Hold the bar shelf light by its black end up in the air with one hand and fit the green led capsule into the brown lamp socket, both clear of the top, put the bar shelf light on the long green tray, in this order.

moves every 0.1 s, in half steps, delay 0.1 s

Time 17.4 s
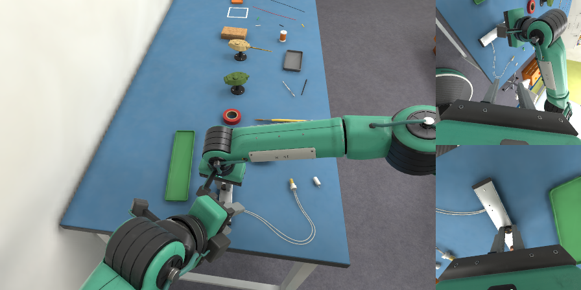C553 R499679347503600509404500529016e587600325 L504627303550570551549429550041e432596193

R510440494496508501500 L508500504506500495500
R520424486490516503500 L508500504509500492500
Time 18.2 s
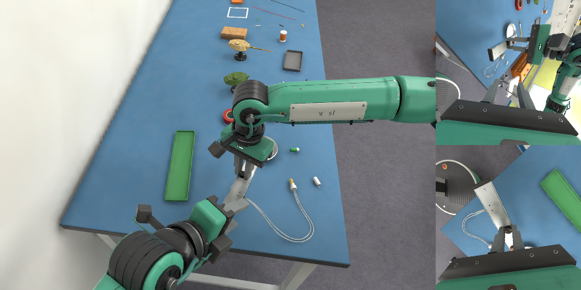C553 R512651339495599486421504562016e606588334 L507627305558556559540417540041e432602191

R568462463478538514500e606496520 L511500507509500489500e501512502
R567466465478536514500e604504515 L508500506508500491500e501512502
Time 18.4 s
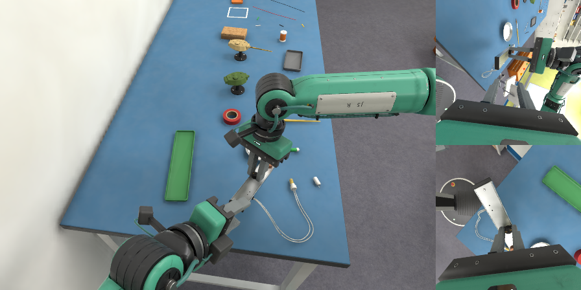C553 R521646335485596478434507575016e623587338 L508628307561550561535414536041e432605190

R552474472483528511500 L507498505506500495500
R531484484490516506500 L507498502505500496500
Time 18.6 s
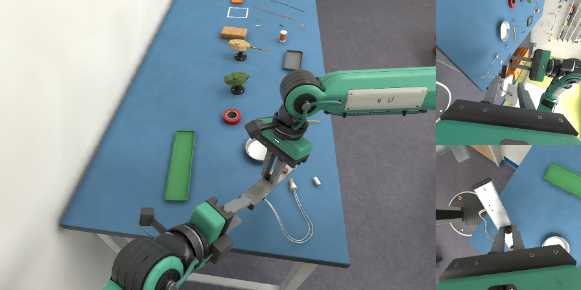C553 R527643332478594474442509581016e633587339 L508628307562548563533412534041e432606190

R515492490494508502500
L502500499
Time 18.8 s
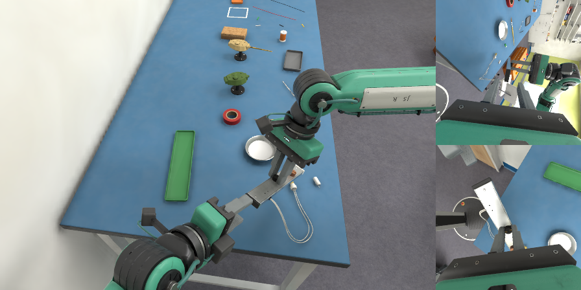C553 R529642331476593472445511583016e636587340 L509628307562546563532411533041e432606190

hold
hold
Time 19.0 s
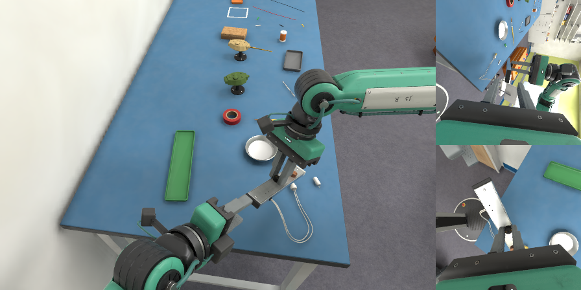C553 R529642331476593472445511583016e636587340 L509628308562546563532411533041e432606190

hold
hold
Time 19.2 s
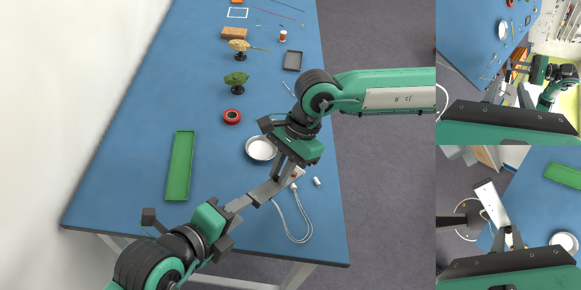C553 R529642331476593472445511583016e636587340 L509628307562546563532411533041e432606190

hold
L500498497
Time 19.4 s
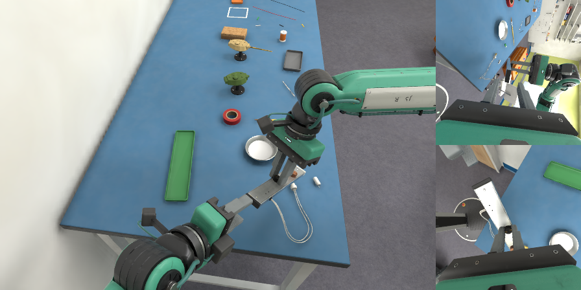C553 R529642331476593472445511583016e636587340 L509628307562546563532411533041e432606190

hold
hold
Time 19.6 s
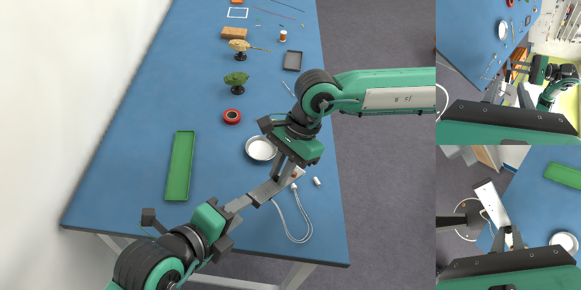C553 R529642331476593472445511583016e636587340 L509628307562546563532411533041e432606190

hold
L515510511502500499500
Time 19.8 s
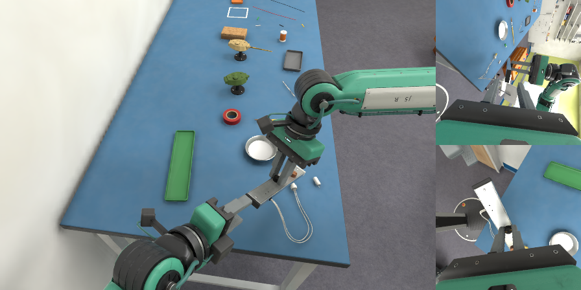C553 R529642331476593472445511583016e636587340 L509628307562546563532411533041e432606189

L529522525
R503498500 L541530539
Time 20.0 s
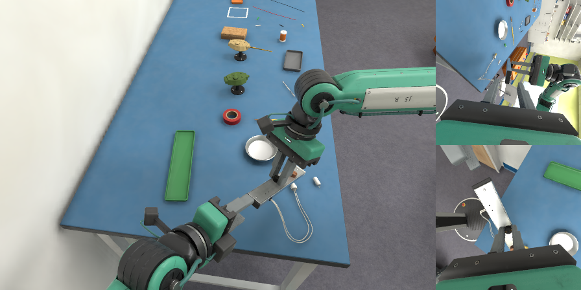C553 R529642330476593472445511583016e636587340 L511630310563546563532411533041e433608193

L549532545501498502500
L546532542
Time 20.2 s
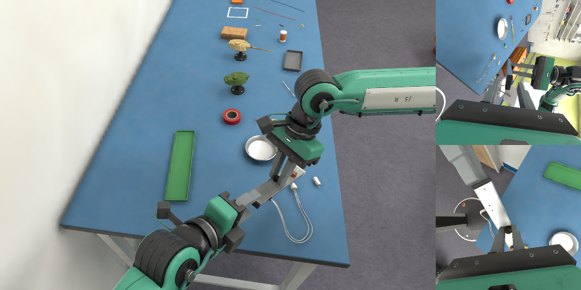C553 R529642331476593472445511583016e636587340 L515633314563546563532411533041e434609197

L540526535
L528516524
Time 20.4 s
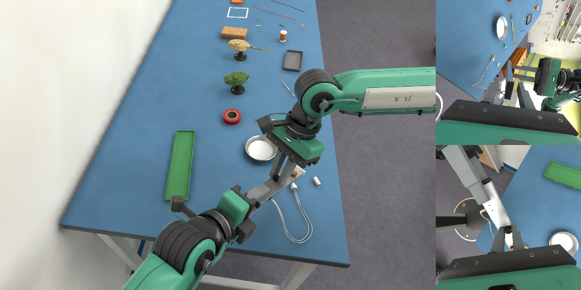C553 R529642331476593472445511583016e636587340 L520637319562546564532411532041e436610203

L516508513
L505502503502500499500
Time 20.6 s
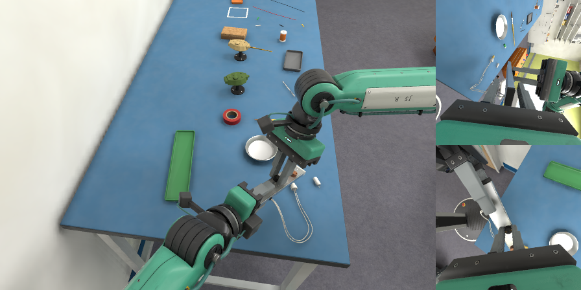C553 R529642331476593472445511583016e636587340 L522639322562546564532411533041e437612208

hold
hold
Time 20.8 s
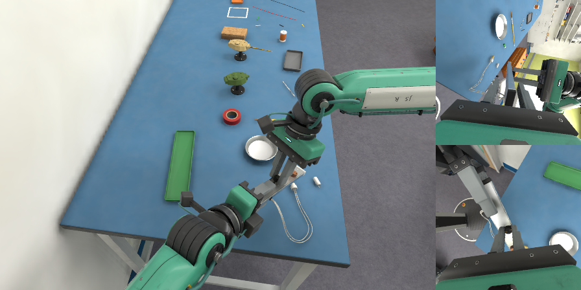C553 R529642331476593472445511583016e636587340 L522639322562545564532411532041e437612208

hold
L503498497500500500460
hold
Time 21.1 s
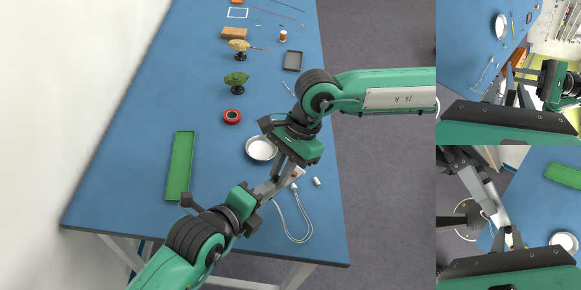C553 R529642331476593472445511583016e636587340 L522639322562545564532411532041e437612208

hold
L502498499
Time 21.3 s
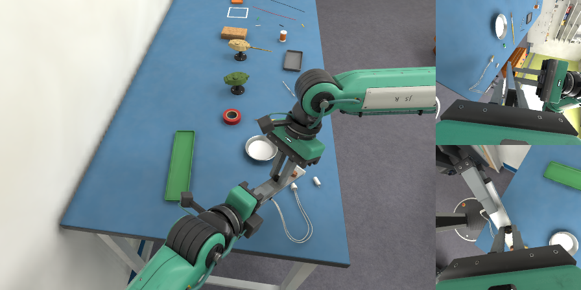C553 R529642331476593472445511583016e636587340 L523639322562545564531411532012e437612208

hold
hold
R502498499500500500522
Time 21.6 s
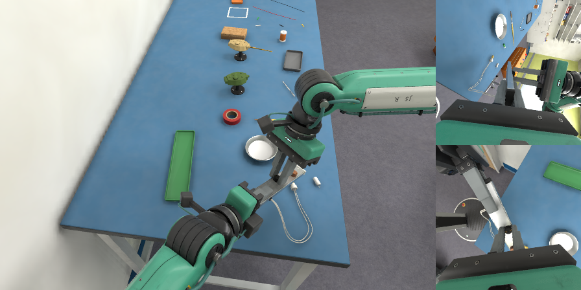C553 R529642331476593472445511583016e636587340 L523639322562545564531411532012e437612208

hold
hold
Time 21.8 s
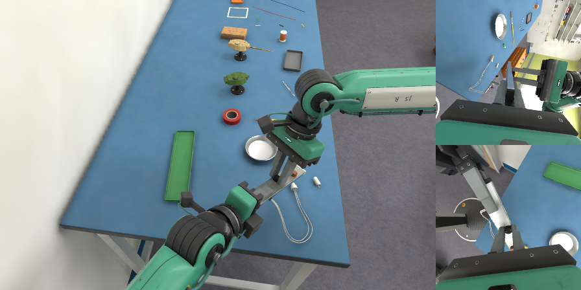C553 R529642331476593472445511583022e636587340 L523639322562545564531411532012e437612208

hold
R504488502
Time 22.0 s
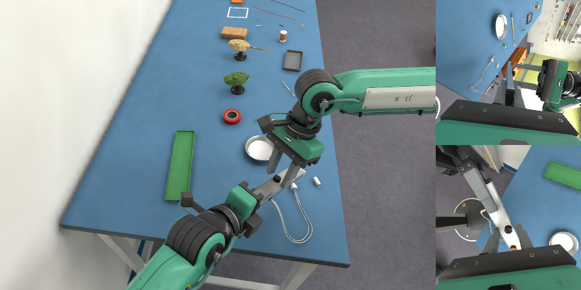C553 R529642331476593472445511583038e636587340 L523639322562545564532411532012e437612208

R511468509
R519456523503502500500
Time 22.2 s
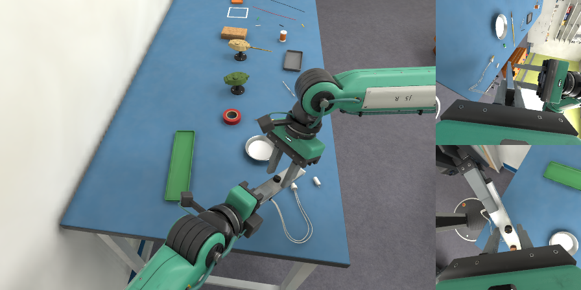C553 R530640331476593472445511583038e637586339 L522639322562545564532411532012e437612208

R529454541503506497500
R536464561503512495500 L503496497496496495500
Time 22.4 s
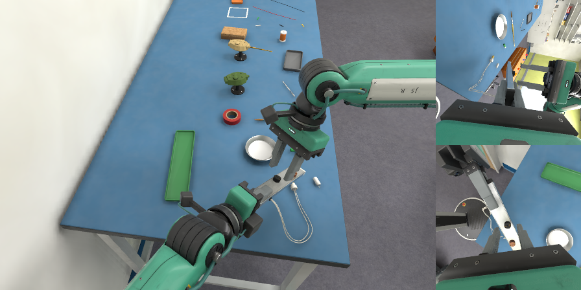C553 R532635335476593473446510584038e639584339 L523639322562545564532411532012e437612208

R540480579506516492500 L502498499487490488500e501494504
R542494587508518491500 L502498499478484477500
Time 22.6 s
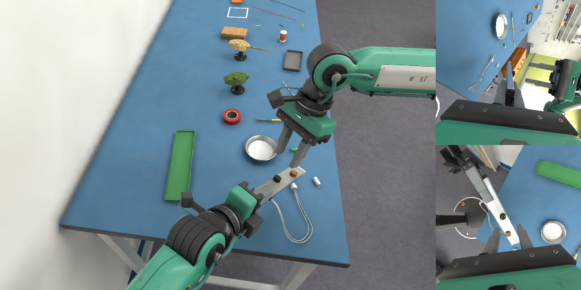C553 R535632341476594475449510586038e641583339 L523639322562545564530411534012e437612208

R545498590508518491500 L502498499467478467500
R545502590509518489500 L500500497463474463500
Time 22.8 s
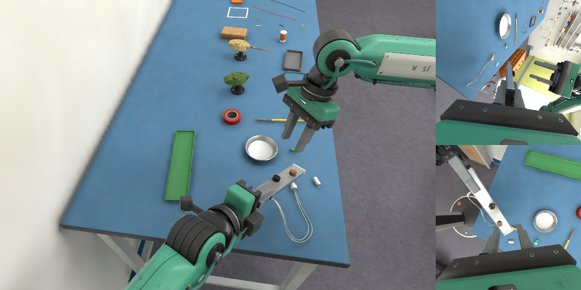C553 R539632351478595479456509589038e642582339 L523639322562545564520412543012e437611208

R542502587509520489500 L503498497462472461500
R539514577509520489500e492494499 L502498496462472461500e500492503
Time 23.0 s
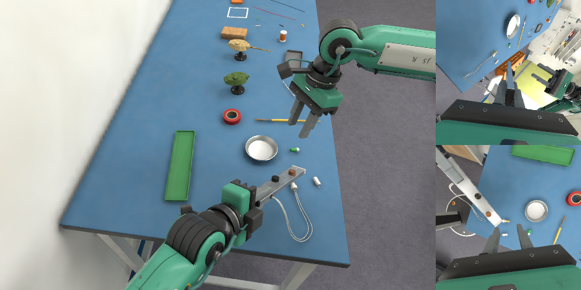C553 R545632364481597485464508593038e644581339 L522639322562545564498420559012e437611208

R532534562508518488500 L500496497461472460500
R523560543508518488500 L502496499461472460500
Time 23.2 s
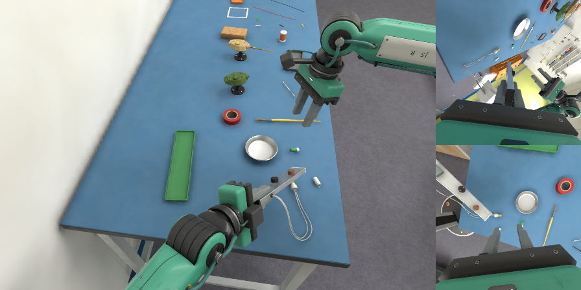C553 R548634370483598488470506595038e644580339 L523639322562546564484428567012e437610209

R515582527508520488500 L502498499462472461500
R510592518508520488500 L502498499462472461500
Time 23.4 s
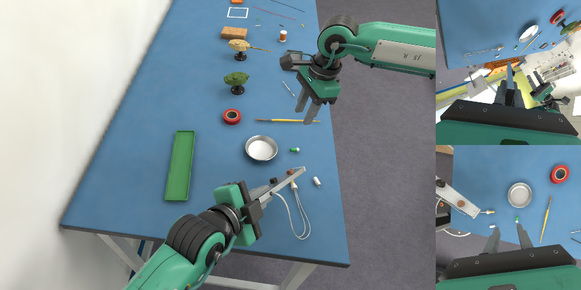C553 R551640376487599492477505597038e642582339 L523639322562545564466443574012e437609209

R509596514507518489500 L500496497461472460500
R510592512507518489500 L502496496463472463500
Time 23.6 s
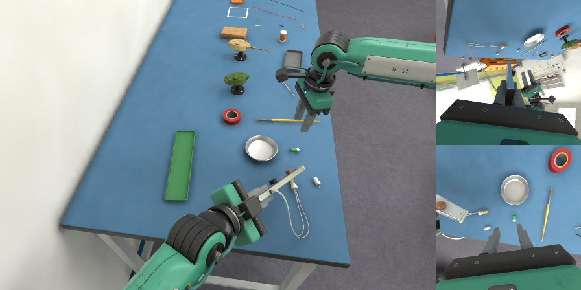C553 R552653379492600496486503599038e640588340 L523639322562545564447465577012e437608209

R509582511505516491500 L503498497466476466500e498492501
R508564506504512492500 L502498499474482472500
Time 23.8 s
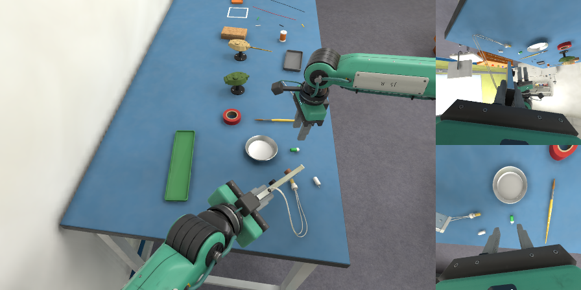C553 R553661380495600498492502600038e639590340 L523639322562546564437480575012e437608209

R505538503503508495500 L500498497484488484500
R502516499 L502498496494494492500
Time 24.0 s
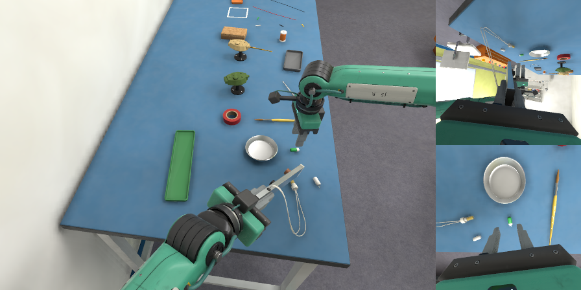C553 R554670381499600499497501600038e636594340 L523639322562545564430497571012e437606209

R502502499
R502498499500500500500
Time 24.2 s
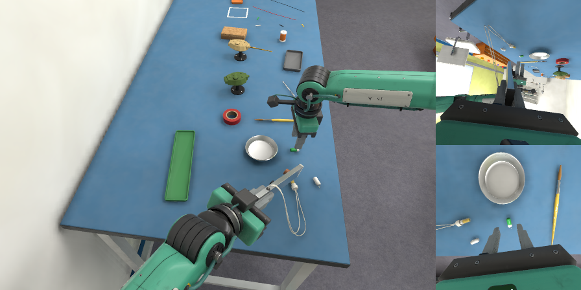C553 R554671381499600500498500600038e636594340 L523639322562545564429500570012e437606209

L502498499500500500500
hold
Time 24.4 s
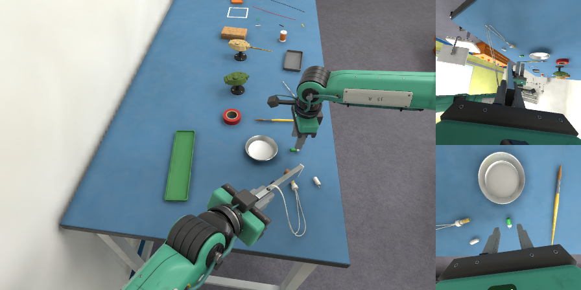C553 R554671381499600500498500600038e636594340 L523639322562545564429500570012e437606209

hold
R500498497
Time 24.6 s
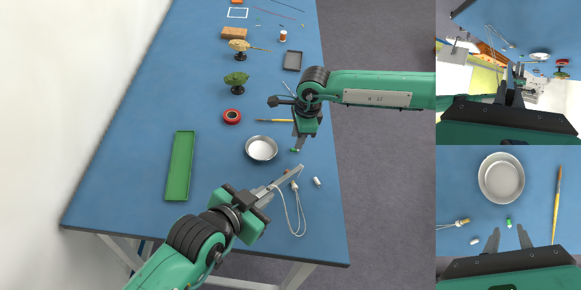C553 R554671381499600500498500600038e636594340 L523639322562545564429500570012e437606209

hold
R500498497
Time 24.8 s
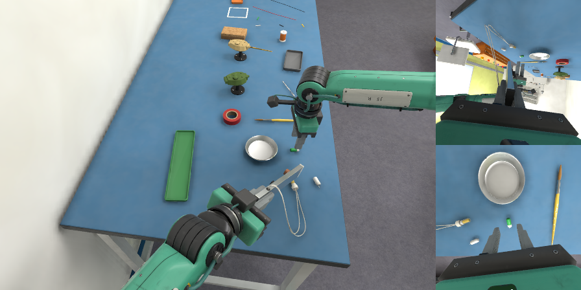C553 R553671381499600500498500600038e636594340 L523639322562545564429500570012e437606209

hold
hold
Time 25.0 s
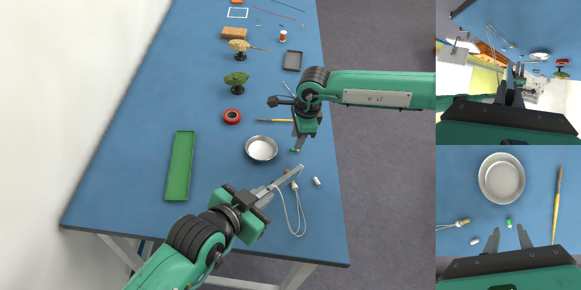C553 R553671381499600500498500600038e636594340 L523639322562545564429500570012e437606209

hold
hold
